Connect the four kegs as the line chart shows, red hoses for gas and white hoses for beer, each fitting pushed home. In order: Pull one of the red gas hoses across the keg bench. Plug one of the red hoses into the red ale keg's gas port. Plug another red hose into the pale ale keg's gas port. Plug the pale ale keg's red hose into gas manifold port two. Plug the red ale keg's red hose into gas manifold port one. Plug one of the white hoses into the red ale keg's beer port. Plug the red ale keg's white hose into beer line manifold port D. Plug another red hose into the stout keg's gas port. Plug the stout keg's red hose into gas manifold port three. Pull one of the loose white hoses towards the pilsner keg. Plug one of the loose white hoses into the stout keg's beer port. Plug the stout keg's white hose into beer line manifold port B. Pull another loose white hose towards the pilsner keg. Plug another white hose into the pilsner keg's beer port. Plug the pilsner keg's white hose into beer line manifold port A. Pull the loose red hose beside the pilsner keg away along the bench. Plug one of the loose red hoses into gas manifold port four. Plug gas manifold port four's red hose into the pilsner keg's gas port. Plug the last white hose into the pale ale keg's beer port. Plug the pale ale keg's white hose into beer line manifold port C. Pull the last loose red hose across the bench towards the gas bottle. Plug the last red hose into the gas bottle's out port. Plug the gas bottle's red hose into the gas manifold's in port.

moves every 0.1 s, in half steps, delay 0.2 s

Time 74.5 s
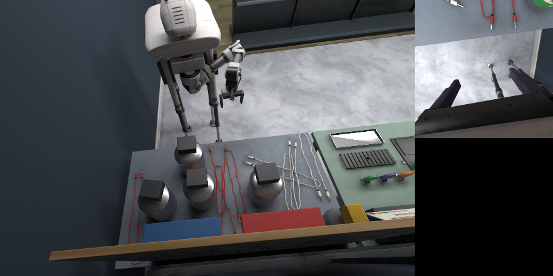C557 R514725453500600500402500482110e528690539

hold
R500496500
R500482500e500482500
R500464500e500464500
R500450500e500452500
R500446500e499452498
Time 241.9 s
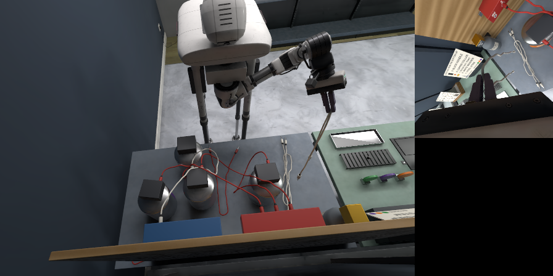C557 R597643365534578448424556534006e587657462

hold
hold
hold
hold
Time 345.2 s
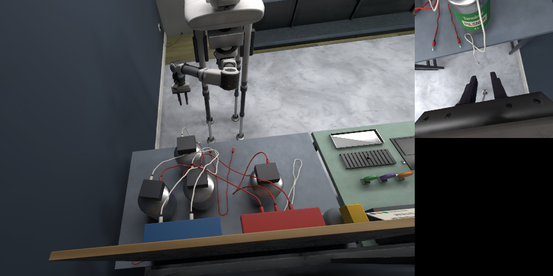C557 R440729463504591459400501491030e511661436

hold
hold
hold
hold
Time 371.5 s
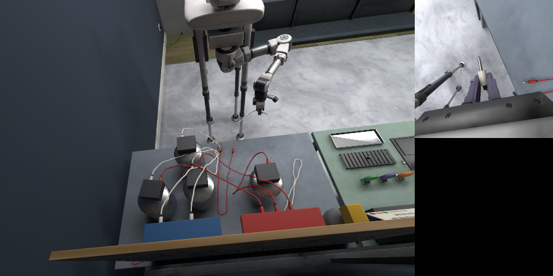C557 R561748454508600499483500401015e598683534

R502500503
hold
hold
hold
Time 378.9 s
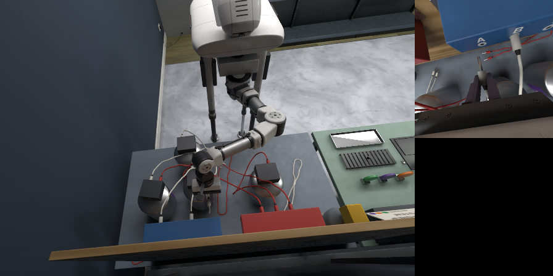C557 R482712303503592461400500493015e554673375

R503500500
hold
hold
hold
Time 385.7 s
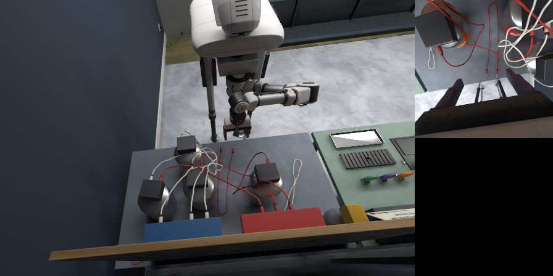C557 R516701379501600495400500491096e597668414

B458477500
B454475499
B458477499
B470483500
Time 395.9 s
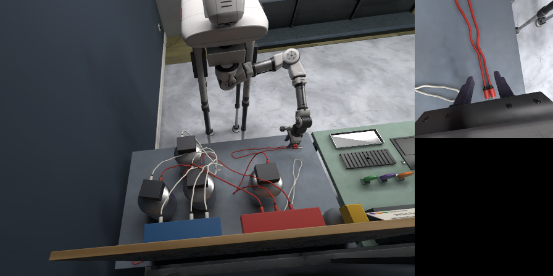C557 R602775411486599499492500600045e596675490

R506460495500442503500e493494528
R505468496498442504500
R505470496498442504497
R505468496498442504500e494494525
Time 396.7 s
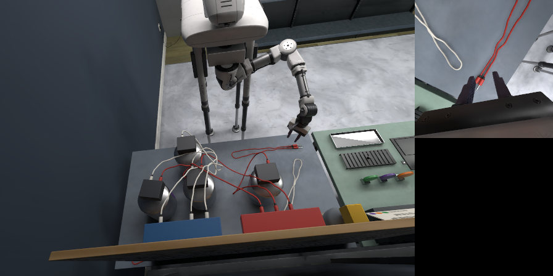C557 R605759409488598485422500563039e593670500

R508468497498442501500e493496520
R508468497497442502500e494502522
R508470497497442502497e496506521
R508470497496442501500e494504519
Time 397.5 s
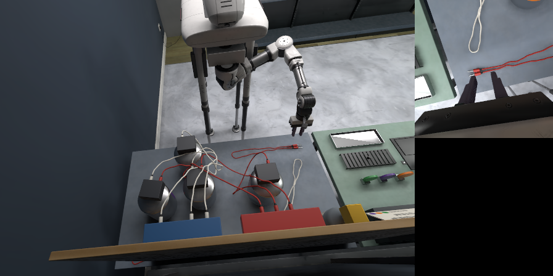C557 R608747408503597478401500486032e591670508

R507500500497442500497e502500496
R509512498497442500500
R507522500497442500500
R507532500499442498500e510520487
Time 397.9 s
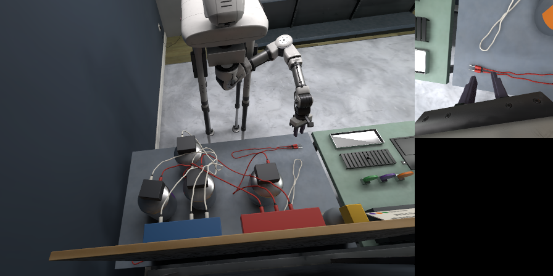C557 R609747408513597479415500448029e590669507

R508540501499442498500e515534484
R507552500499442498500
R508560501498442497500
R507570502498442497500
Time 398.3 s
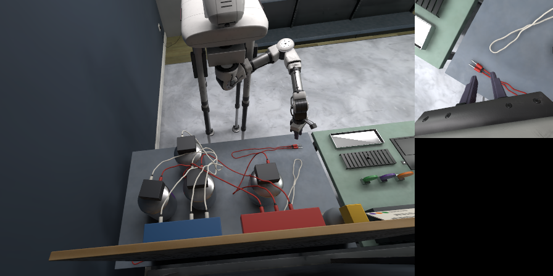C557 R611756408522597486447500416029e593674504

R507576502499444498500e517536462
R504576502499446498500e516536458
R504570502500450497500
R502554503500462497500
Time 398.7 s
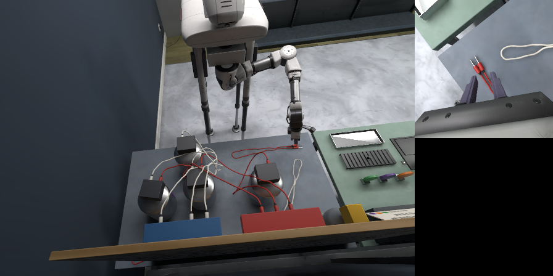C557 R613770408527596494478500402029e596681496

R503536500499476498500
R500516500499488498500
R500504500
hold
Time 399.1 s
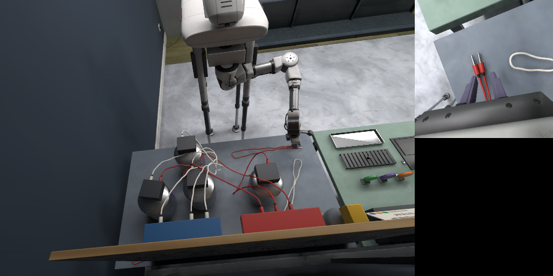C557 R613778408529596499498500400029e598686492

hold
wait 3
R519506496500500500503
R541514492500498500506
R558520487
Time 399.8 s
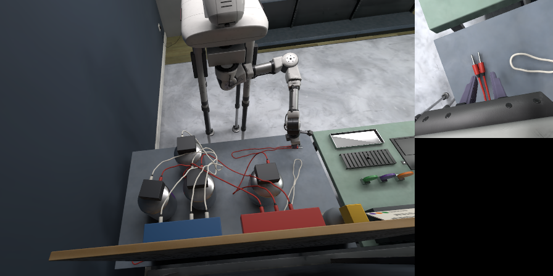C557 R613778408529596499498500400029e598687492

R562520486500498500510e504518479
R564520485e504514475
R562520486
R544526489
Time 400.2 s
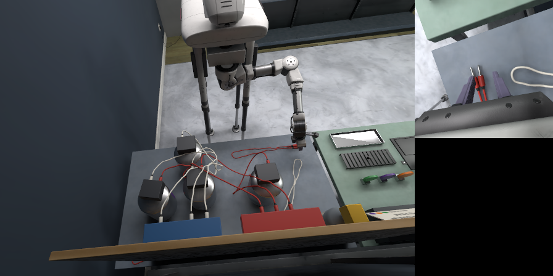C557 R625781406529596500500500400039e599690488

R525528494
R510532503500500500500
R503526510
R498518524
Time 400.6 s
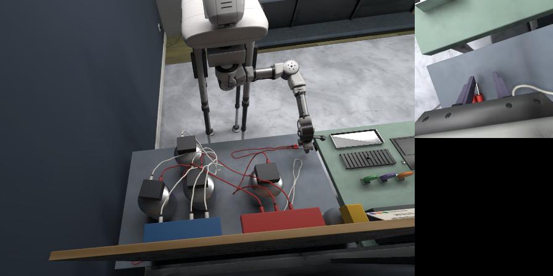C557 R633787404529596500500500400039e599695485

R499506536
R499500538e497490532
R492498529
R482500506
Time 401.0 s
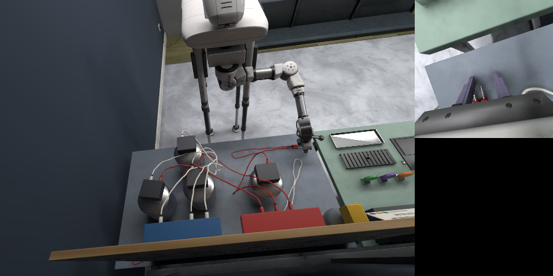C557 R633790409529596500500500400039e599696491

R472504483
R468500474
R463500478
R462500489
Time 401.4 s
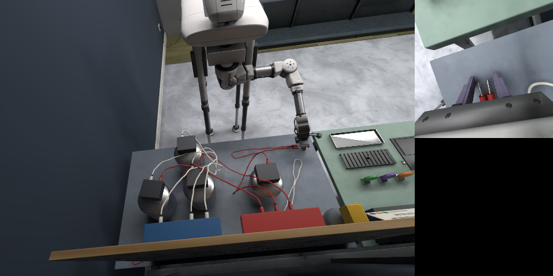C557 R629790409529596500500500400039e599695490

R462502496
R463504500
R467504500500500500461
R478504507
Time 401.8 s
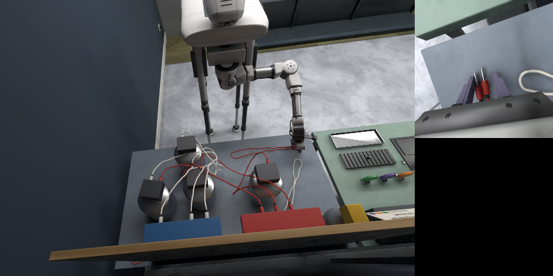C557 R621790407529596500500500400039e599696489

R490504513
R498504514500498503500
hold
hold
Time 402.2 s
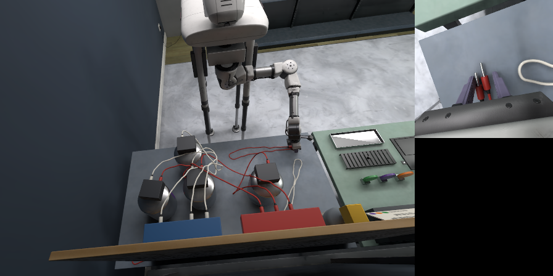C557 R617790410529596500500500400028e599696491

hold
hold
hold
hold
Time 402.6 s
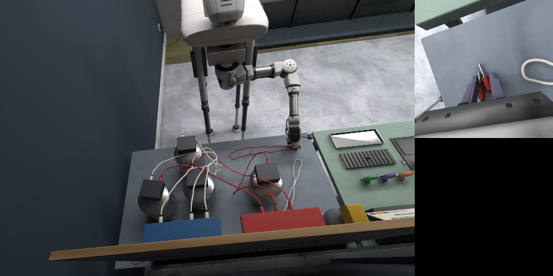C557 R617790410529596500500500400025e599696492

hold
hold
hold
hold
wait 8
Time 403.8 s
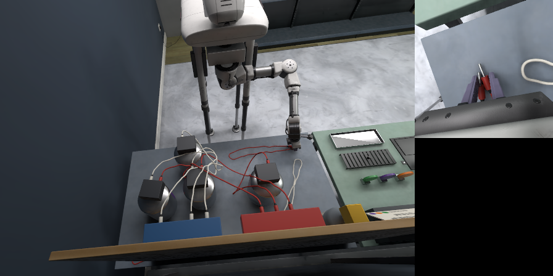C557 R617790410529596500500500400024e599696492

hold
hold
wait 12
R502502499500500500510
R502500499500500500509
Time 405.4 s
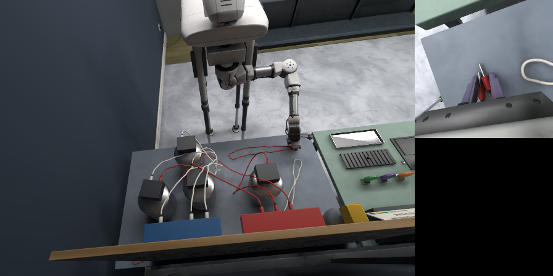C557 R617790410529596500500500400024e599696492

hold
hold
hold
hold
R500500500
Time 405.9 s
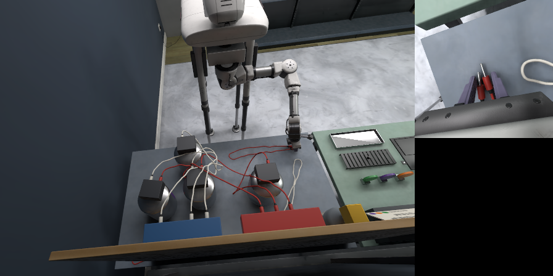C557 R618790409529596500500500400033e599696491

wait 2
R517500500500496500500
R532500499499492498500
R539500498500490497500
R536498498502492499467
R524500499
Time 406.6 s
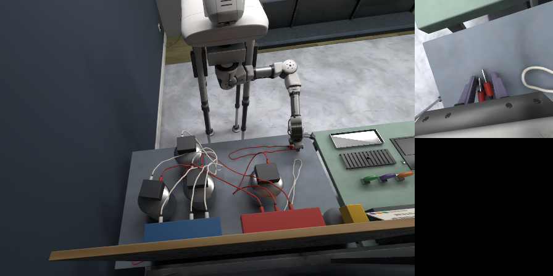C557 R622790409529596501505500400033e599697491

R510502500500498500500
R500502500
hold
hold
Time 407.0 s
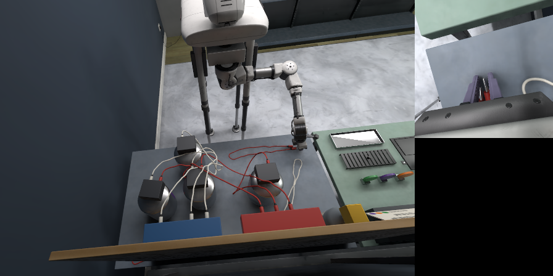C557 R626790409529596502507500400006e599697490

hold
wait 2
R506500481
R513500460e503502468
R516500451e504504455
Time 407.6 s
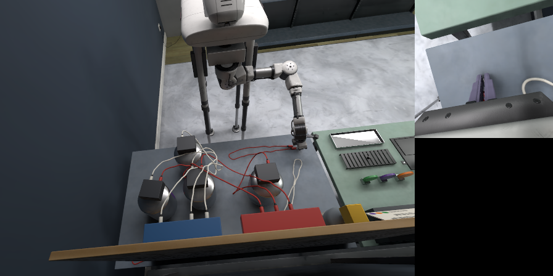C557 R626790408529596502507500400005e599698489

R513500458499500498529e503502460
R508500474e500502477
hold
hold
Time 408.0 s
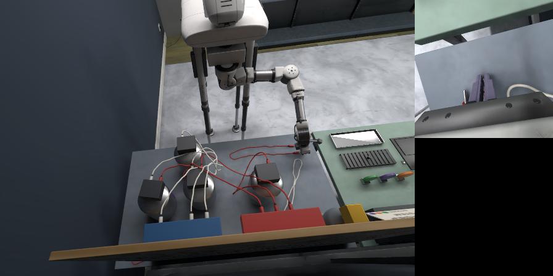C557 R628790400530596502507500400013e599698481

hold
hold
hold
hold
R484500499498502501500
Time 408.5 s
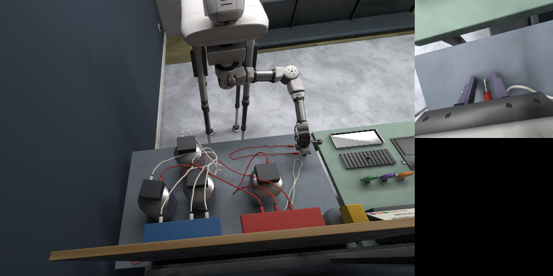C557 R628790400530595502507500400034e599698481

R468500497500506503500
R456500495501508502500
R455500496500508500500
R460502497500506500500
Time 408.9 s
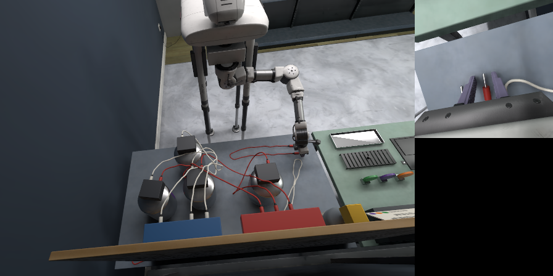C557 R623790399529596501504500400034e599698482

R470502500
R482502499
hold
hold
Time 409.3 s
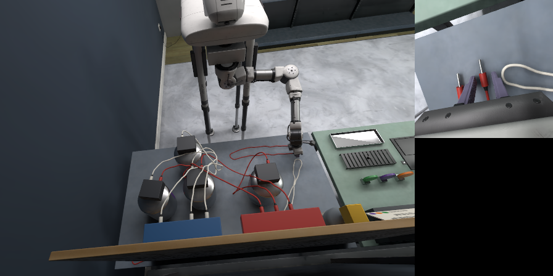C557 R617790399529596500501500400034e599699482

R499502498500500500466
hold
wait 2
R500502497498500501500
Re500496497
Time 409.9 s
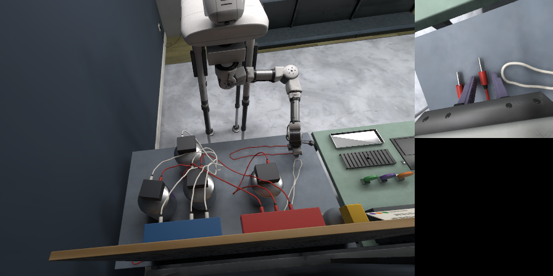C557 R617790399529596501501500400021e599699482

hold
hold
hold
R500482500
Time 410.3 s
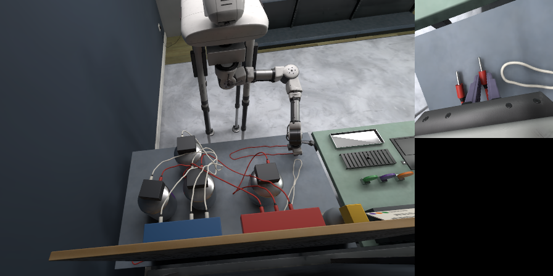C557 R617790399529596500501500400015e599698482

R497460500
R493434500
R488422501500502500500e498450514
R477410502502506499500e496442515
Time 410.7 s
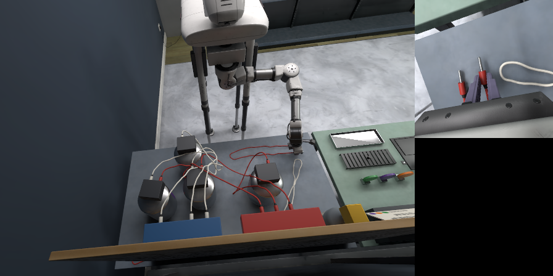C557 R616783399529596500501499400015e599694483

R461402502502510499500e494436515
R443396500500516497500e490432517
R430396503500520497500e487432520
R422396499500522497500e486436518
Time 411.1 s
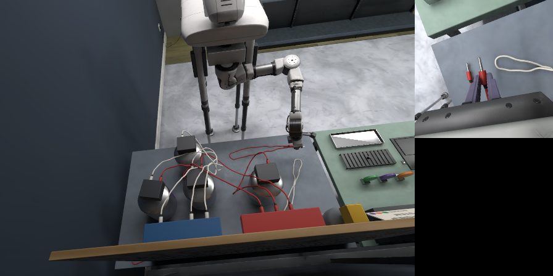C557 R608764399530595498494500400015e598682487

R418394494500524497500e484438509
R417396490499528498500e482442503
R415398486500532500500e490466503
R415398484500534500500e496488495
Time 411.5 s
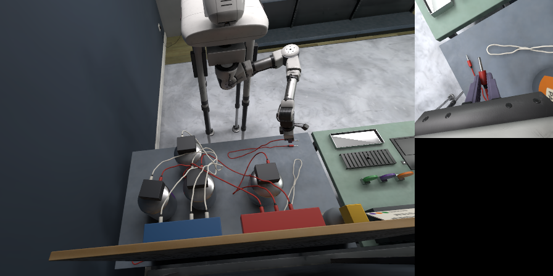C557 R592742399532594492477500403015e595669489

R414400479500536500500e495484484
R412404469500538500500e498484467
R408410461501540502500e505500446
R406418451501544502500
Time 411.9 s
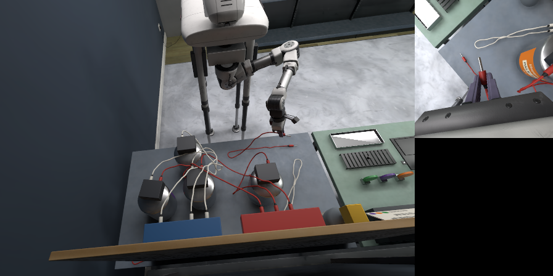C557 R575722395529594484453500412015e594665487

R403428440501548502500
R400442427500550500500
R400456417500550500500e482482399
R403470408498550501500e475486394
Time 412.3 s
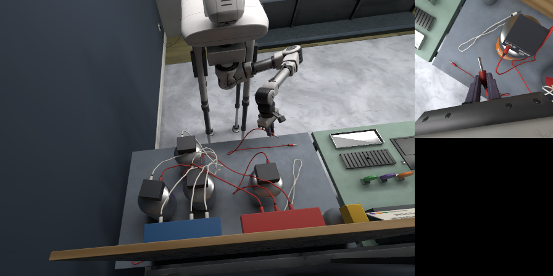C557 R555707383523595477427500431015e593663471

R407478402498548501500
R414482395498546501500
R422486389499544498500
R437490382499540498500e452506396
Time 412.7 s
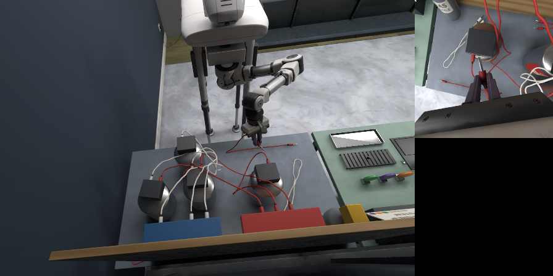C557 R536702364513595471409500460015e587661448

R450490377498534501500e448508404
R470492370498526501500e444512409
R483498368497520500500e438516411
R492506366497516500500e435518416
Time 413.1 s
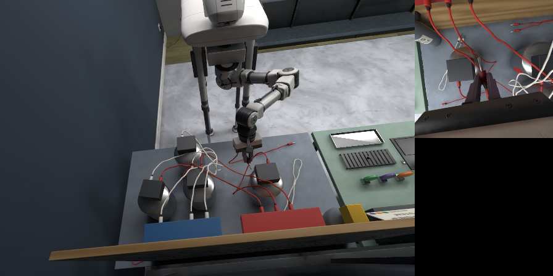C557 R525699340505595469401500483015e576663428

R496516371497512500500
R501538394499508498500
R505560424
R509552446
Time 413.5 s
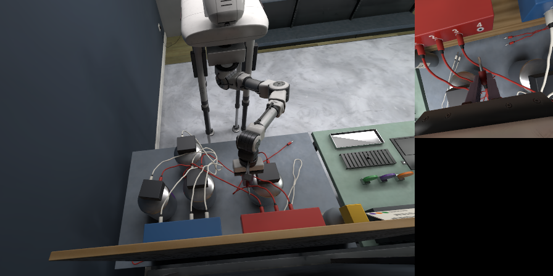C557 R522702315502595468400500493015e563668411

R508532461
R506514481
hold
hold
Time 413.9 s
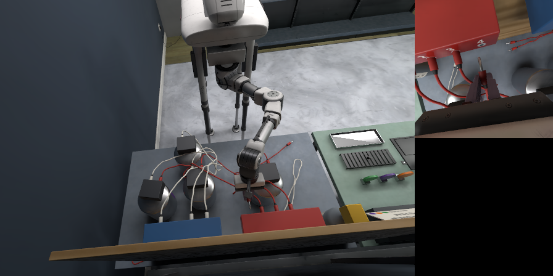C557 R523710306502595468400500493015e558673406

R502500499
hold
hold
hold
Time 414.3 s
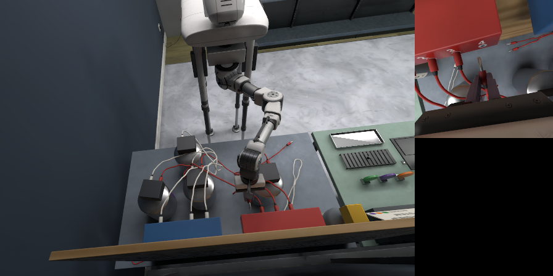C557 R524710306503594467400500493015e558673406

R491498494504500502500
R483496488507500502500
R481496484
R489498486e477490490
R498498487e485494494
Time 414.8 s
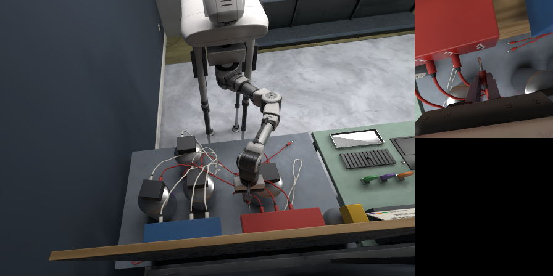C557 R521710304501595470400499493015e554673403

R500498487
R502502486
R502502486
hold
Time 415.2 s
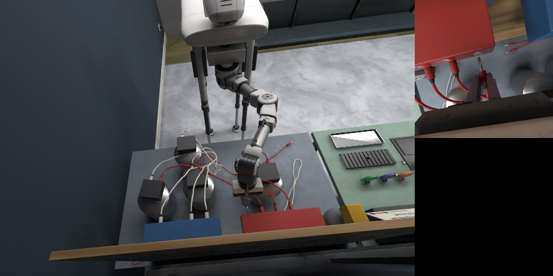C557 R521709302501595470400499493015e551673402

R500500497
hold
hold
R501500492
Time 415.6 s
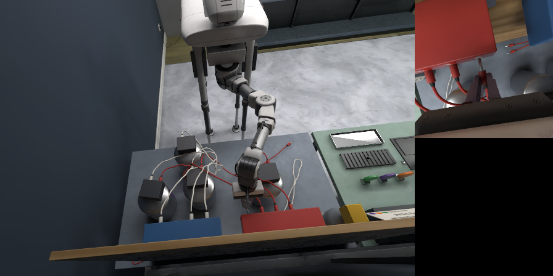C557 R521710300502595470400499493015e550673401

R502500483
R501500472
R502500466499498498500
R502500466
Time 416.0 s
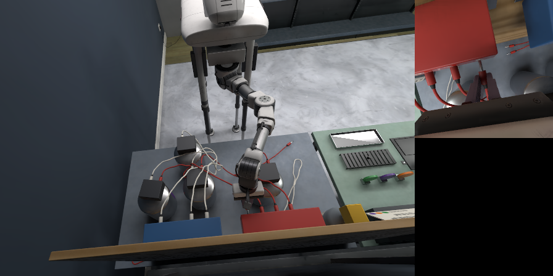C557 R521710298501596471400499493015e546673399

R503500470
hold
R501500492
hold
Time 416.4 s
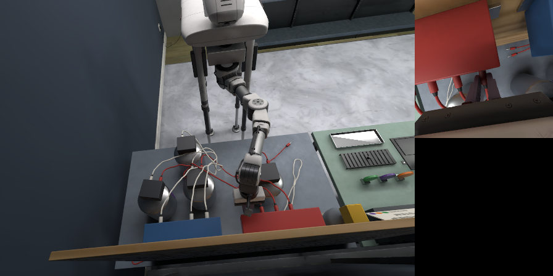C557 R521709293502596471400500492015e539674396

hold
R500500500500500500500
hold
hold
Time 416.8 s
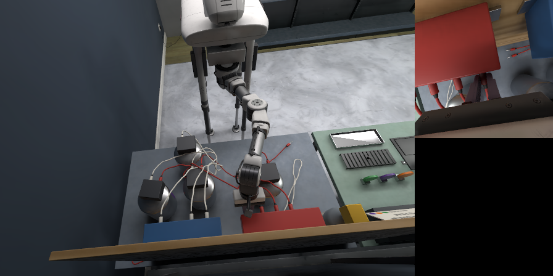C557 R521709293502596471400500493015e540674396

hold
R499502498500500500516
hold
hold
hold
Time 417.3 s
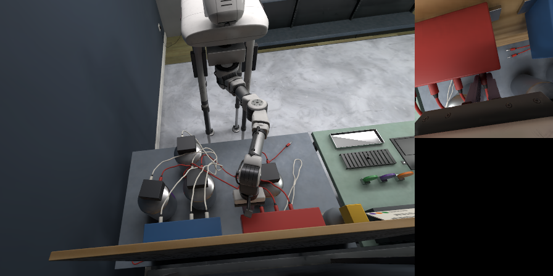C557 R521709293502596471400500493018e540674396

hold
hold
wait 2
R502480509497500500500
R504460522497498500503
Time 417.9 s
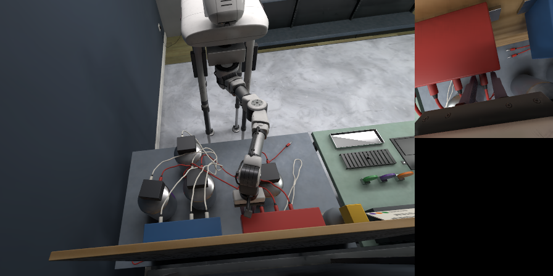C557 R521710293502596471400500493031e539674396

R519446548498486501500
R537450572500472500505
R558466591500456500500e594466565
R574482602501446502500e595470574
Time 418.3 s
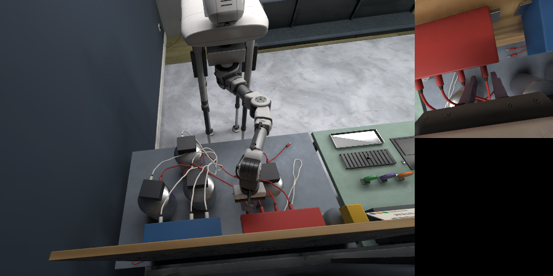C557 R523702300504595470401500486036e550669402

R580496607501442502500e590474580
R580500607501440502500e580478580
R580500607501440502500e569480578
R580500607502440503500e561482582
